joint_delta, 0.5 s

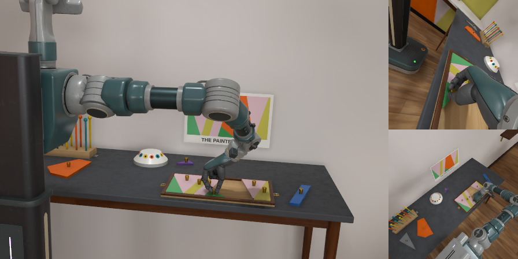R joints 53 98 -84 88 137 -64 -110, 319 -479 36, 2 -2 -100, 20 98 -1, 5, tips 13 37 125, 21 55 123, 4 59 123, -9 33 67, -20 34 61. Torso joints 661. Base. Camera -1034 -598 569, 96 14 -23, 15 -99 4

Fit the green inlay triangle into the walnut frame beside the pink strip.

R500498500498500499500510t508493499i499504500m501504499r500499501l501500500 B500500500
